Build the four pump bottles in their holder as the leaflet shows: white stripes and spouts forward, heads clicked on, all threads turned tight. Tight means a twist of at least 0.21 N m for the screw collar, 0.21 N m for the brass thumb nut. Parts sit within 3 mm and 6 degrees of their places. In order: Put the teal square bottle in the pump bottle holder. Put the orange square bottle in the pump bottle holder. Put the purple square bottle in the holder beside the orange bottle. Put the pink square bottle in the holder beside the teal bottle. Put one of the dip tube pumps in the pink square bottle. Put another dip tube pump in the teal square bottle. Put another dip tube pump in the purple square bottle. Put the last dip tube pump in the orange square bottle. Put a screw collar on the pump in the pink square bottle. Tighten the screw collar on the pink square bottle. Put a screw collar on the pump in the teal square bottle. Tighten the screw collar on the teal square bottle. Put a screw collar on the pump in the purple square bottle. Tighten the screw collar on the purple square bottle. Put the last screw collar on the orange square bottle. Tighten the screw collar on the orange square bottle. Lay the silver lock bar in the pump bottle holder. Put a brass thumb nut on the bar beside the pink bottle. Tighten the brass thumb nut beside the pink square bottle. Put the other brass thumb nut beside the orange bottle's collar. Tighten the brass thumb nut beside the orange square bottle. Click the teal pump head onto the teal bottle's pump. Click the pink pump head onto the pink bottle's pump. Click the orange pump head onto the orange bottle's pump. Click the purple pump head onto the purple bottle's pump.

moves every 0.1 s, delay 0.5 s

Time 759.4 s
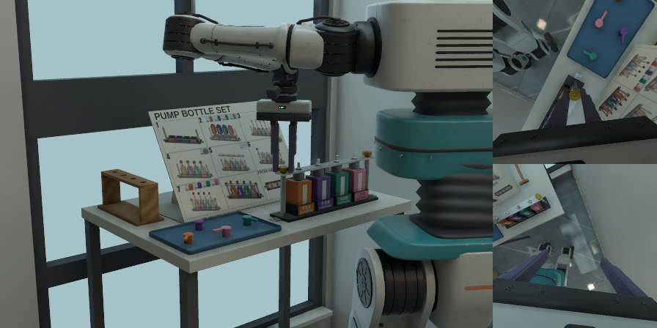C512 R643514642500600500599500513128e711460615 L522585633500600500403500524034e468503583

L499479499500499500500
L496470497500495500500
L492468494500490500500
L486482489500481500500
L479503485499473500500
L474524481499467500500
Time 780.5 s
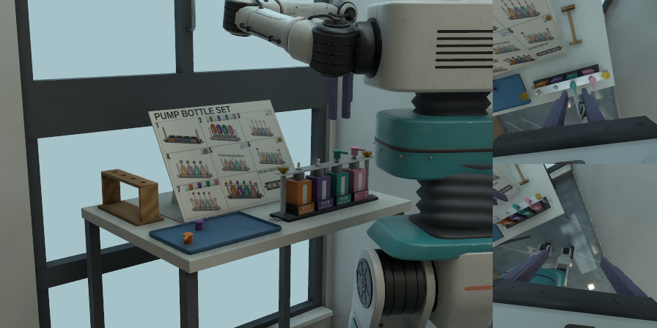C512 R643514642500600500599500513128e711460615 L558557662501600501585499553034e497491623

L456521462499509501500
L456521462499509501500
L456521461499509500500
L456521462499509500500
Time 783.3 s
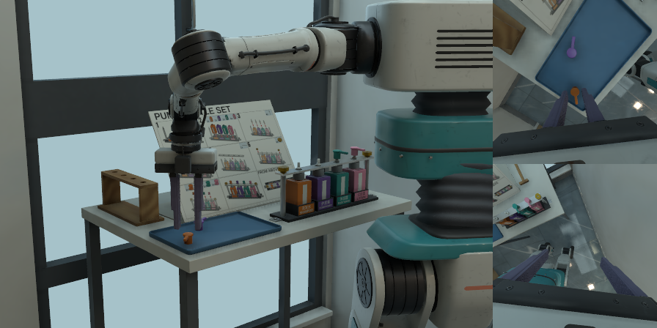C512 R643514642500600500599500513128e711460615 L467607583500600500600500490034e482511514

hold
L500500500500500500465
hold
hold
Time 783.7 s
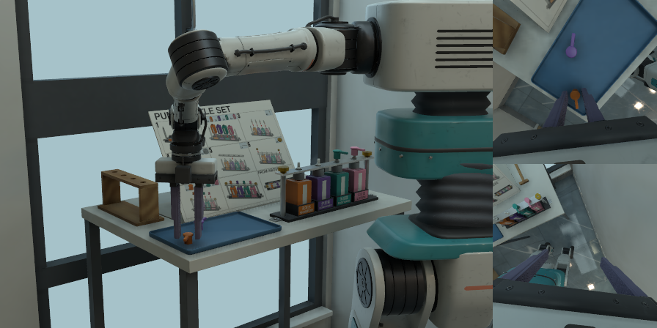C512 R643514642500600500599500513128e711460615 L467612583500600500600500490034e480512516

hold
hold
hold
hold
hold
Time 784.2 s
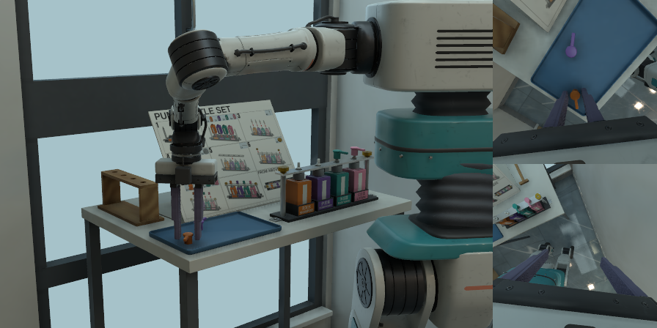C512 R643514642500600500599500513128e711460615 L467612583500600500600500490024e480512516

L502489502e502501498
L507479505500498500500e504500494
L519472514500494499500e500501500
L531469524499490499500e492502511
L539471531499487500500e486504520
L544475533500486500500
L545477535500485500500
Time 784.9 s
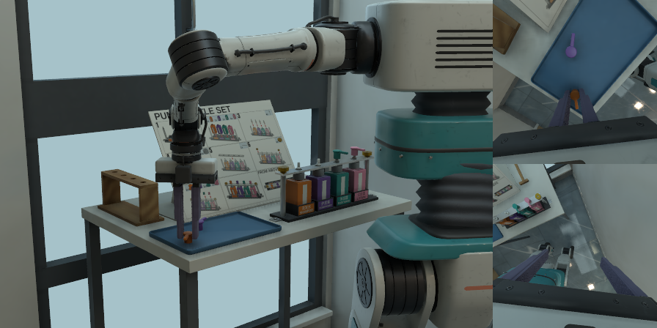C512 R642514642500600500599500513128e711460615 L467610583500600500600501490021e480512516

L545478535500485499500
L545478535500485499500
L545479535500485499500
L546479535500485499500
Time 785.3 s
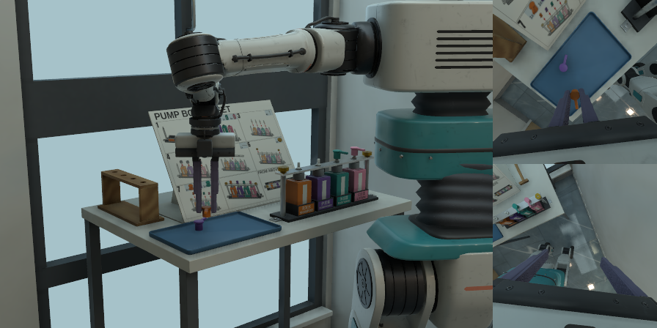C512 R643514642500600500599500513128e711460615 L479598592500600500600500504021e478513519

L545478535500485499500
L545478535500484500500
L545479535500485500500
L542482532501486499500e516482560
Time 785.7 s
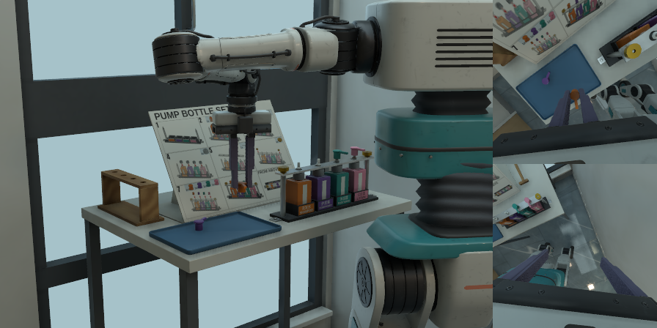C512 R643514642500600500599500513128e711460615 L499588608499600500596501526021e468511540

L536487528501488499500e517484548
L525495519501492499500e514491532
L515503511500495499500e509498519
L506504505e504501508
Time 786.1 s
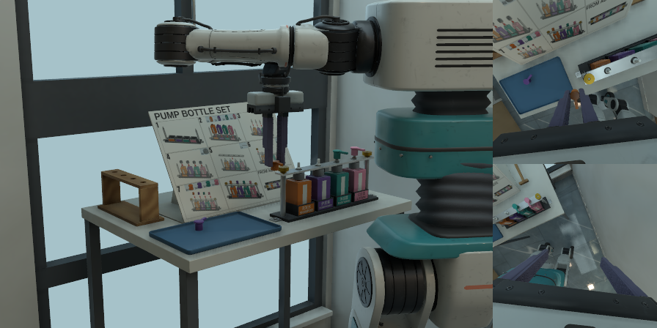C512 R643514642500600500599500513128e711460615 L519578623499600499588501548021e465505572

L502502502e500500501
L500501500501500500500
hold
L499499501
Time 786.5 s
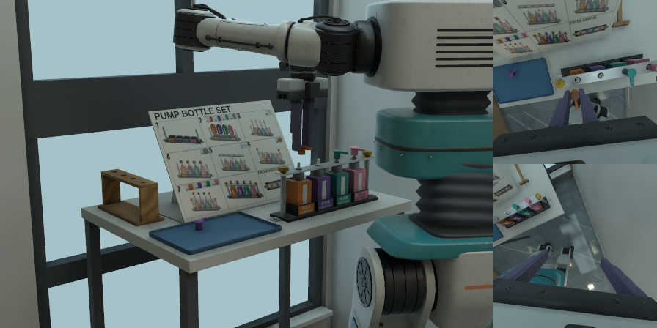C512 R643514643500600500599500513128e711460615 L534572635499600500578501562021e472499594

L497500504
L494502507
L492504508
L493504508
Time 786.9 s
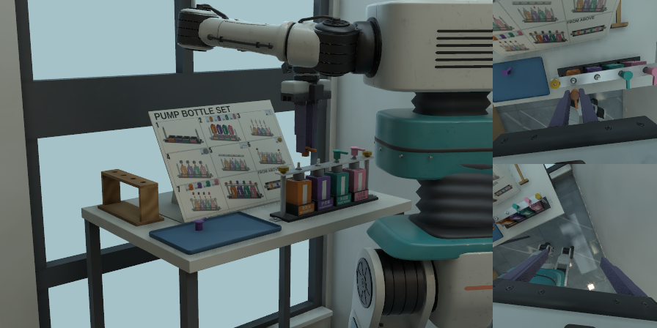C512 R643514642500600500599500513128e711460615 L536574637500600500577500564021e473499596

L495506506
L497508503
L499508502
L500507501
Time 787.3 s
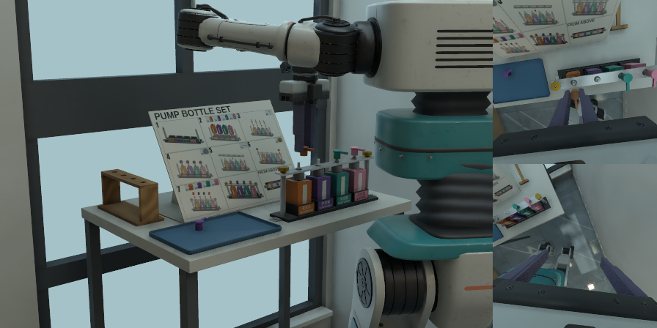C512 R643514642500600500599500513128e711460615 L535573638500600500577500564021e473499596

L500507500
L500507499
L500507500
L500507500
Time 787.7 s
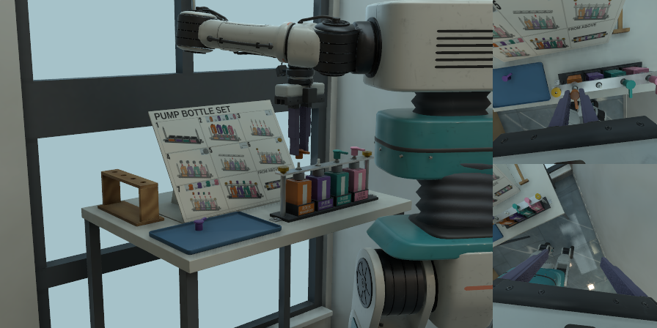C512 R643514642500600500599500513128e711460615 L532576641500600500577500564021e473500596

L500508500
L500510500
L500510500
hold
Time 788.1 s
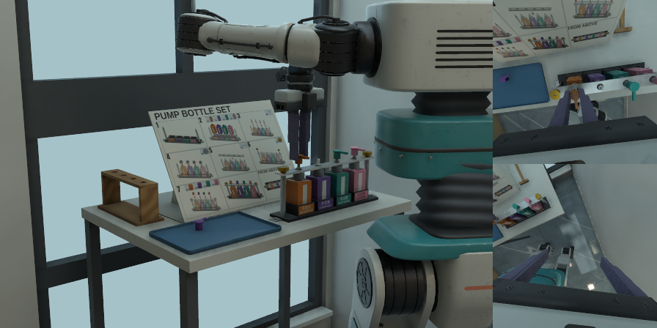C512 R643514642500600500599500513128e711460615 L532580641500600500577500564021e473501596

L499505500
L499501500
L500498500
L500496500
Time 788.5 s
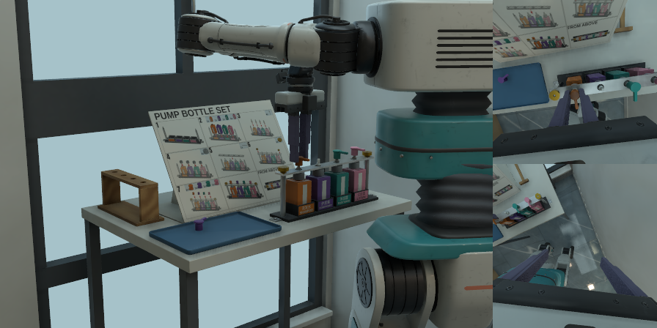C512 R643514642500600500599500513128e711460615 L532580641500600501577500564021e473502596

L500496500
hold
hold
L500499500
L500501500500500500513
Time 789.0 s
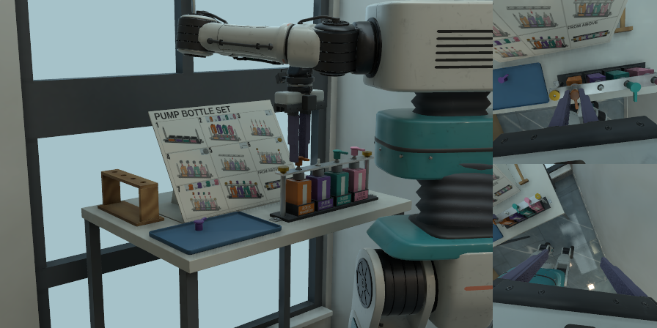C512 R643514643500600500599500513128e711460615 L532580641500600500577500564021e473502596

hold
L500502500
hold
hold
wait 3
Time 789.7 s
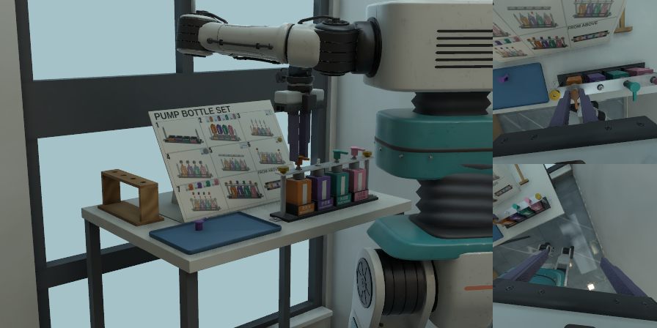C512 R643514642500600500599500513128e711460615 L532580641500600500577500564021e473502596

L500490500
L500477499
L498463498e499484494
L495455497500502500500
L485461493500507500500
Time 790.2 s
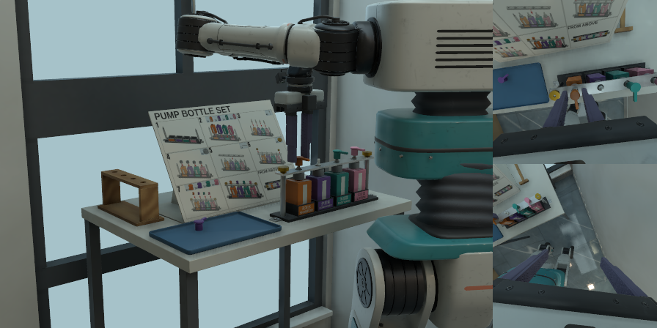C512 R643514642500600500599500513128e711460615 L532580641500600500577500564034e473502596

L475475487499513500500
L465497481499517500500
L459517477499520500500
L457529476499522500500
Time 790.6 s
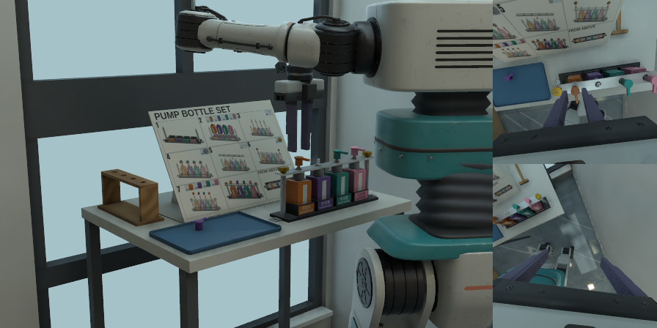C512 R643514642500600500599500513128e711460615 L532571641500600500577500564034e472498594

L458533476500522501500
L458534477500521501500
L458534477500521500500
L458534477500522500500
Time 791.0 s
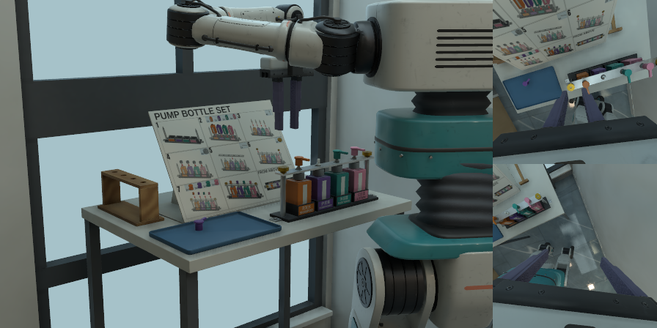C512 R643514642500600500599500513128e711460615 L522560635500600501587499549034e468498582

L458534477500522501500e507510459
L458533477500521501500e508510464
L459533478500520500500
L464531480500518500500
